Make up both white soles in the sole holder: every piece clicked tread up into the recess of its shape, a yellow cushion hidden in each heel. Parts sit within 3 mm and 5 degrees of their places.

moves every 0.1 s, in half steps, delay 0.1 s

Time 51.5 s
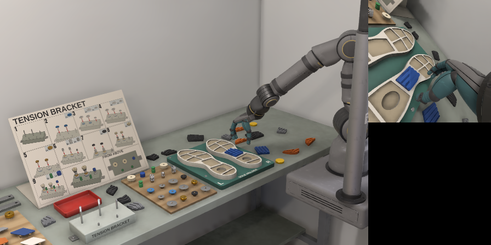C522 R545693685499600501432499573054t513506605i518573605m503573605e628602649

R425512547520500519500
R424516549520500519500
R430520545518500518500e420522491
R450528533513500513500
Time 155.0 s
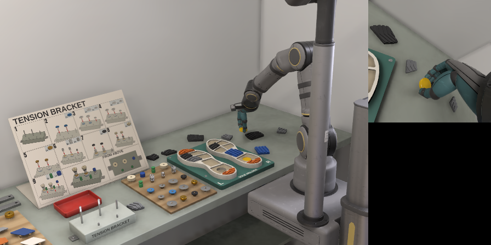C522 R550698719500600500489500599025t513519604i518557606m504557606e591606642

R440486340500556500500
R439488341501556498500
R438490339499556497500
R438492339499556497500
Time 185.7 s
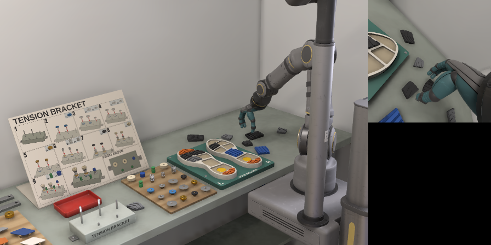C522 R555696718501600499447501585052t513507605i518571605m504572605e600605639

R499494511501396503500
R499494511501394503500
R502500510499392502500
R502504510499394502500
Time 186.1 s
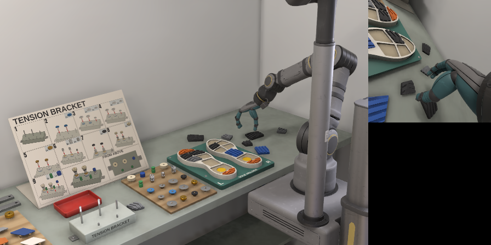C522 R555696719501600500411501545052t513507605i518571605m504572605e619614650

R503508508499400502500
R501512507499408502500
R502516505500424500500
R500520504500440500500
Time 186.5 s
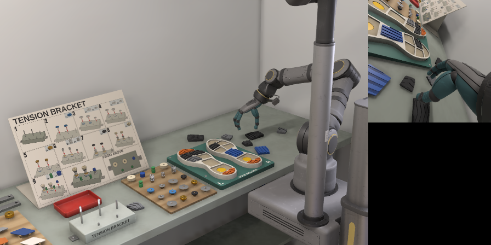C522 R555697720500600500400500493052t513507605i518571605m504572605e627630663

hold
R499510502500482500500
hold
R500500500
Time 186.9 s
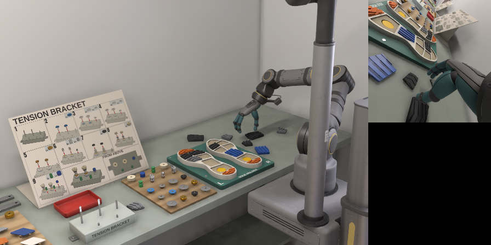C522 R555699721500600500404500473052t513507605i518571605m504572605e625636669

hold
hold
hold
hold
R498498499
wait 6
R496514487499498497500
R495530475499496497500
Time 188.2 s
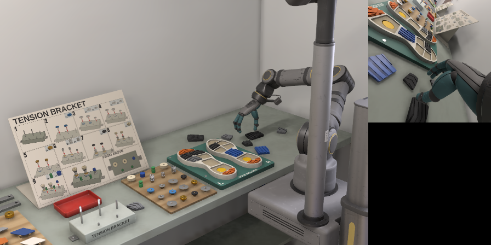C522 R555699720500600500404500473052t513507605i518571605m504572605e625636669

R496544464
R499548466
R501548476500498500500
R502544487
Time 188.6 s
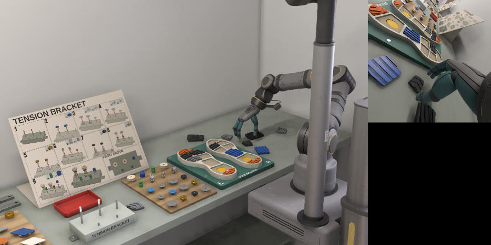C522 R555704716501600500404501471052t513507605i518571605m504572605e626636668

R500530496
hold
R500506500
hold
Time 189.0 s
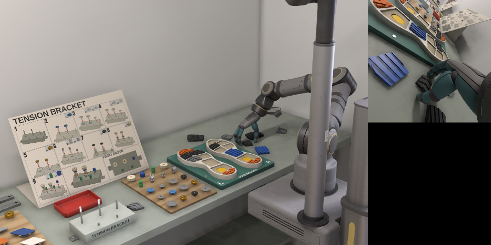C522 R555710715501600500404501471052t513507605i518571605m504572605e627638669

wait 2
R500498500t500503500i500497500m500497500
Rt500508500i500491500m500492500
R500496500t500512500i500488500m500488500
Rt500511500i500488500m500488500
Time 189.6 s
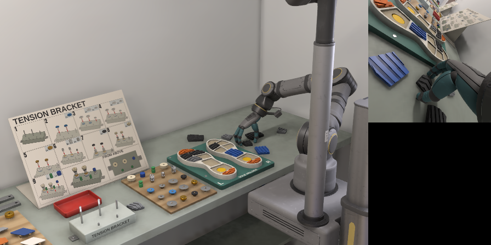C522 R555710715501600500404500471047t513509605i518568605m504569605e627638669

Rt500511500i500489500m500488500
Rt500499500i500499500m499500500
Rt500504499i500499499m500501499
Rt501509498i500497499m500500499
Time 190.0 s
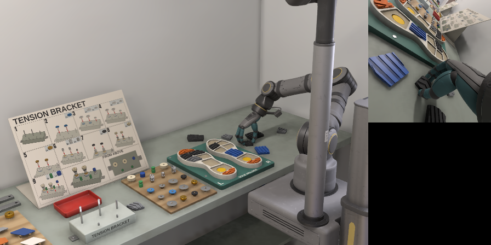C522 R555709714501600500404501471031t513516605i518558606m503559606e627638669

R498488499t501512497i500494498m500498499
R498466499500502500500m500497499
R487444495500518500500t500511498i500491498m500494499
R468428488500542500500t500510498
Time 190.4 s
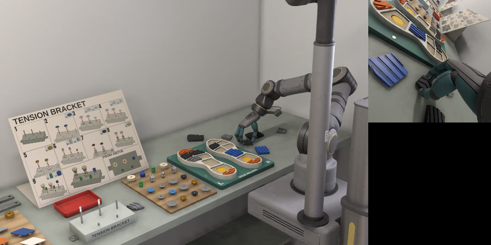C522 R555708714501600500404501471030t513518604i518559605m503561605e627637668

R447430480500568500500
R430442474500588500500t501511498i499493499
R423462470500600500500
R420478468500606500500
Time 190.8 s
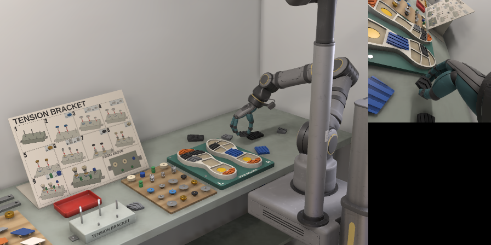C522 R549698712501600500400501499029t513517604i518558605m503560605e625626661

R423494470502602501500
R430504474502596501500
R439512478502584501500
R451518482504568502500
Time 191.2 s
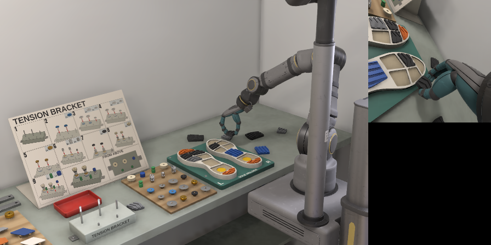C522 R537696707502600499414502551029t513517604i517558605m503560605e607610648

R462520487503552504500
R477514493
R487508498502516501500
hold
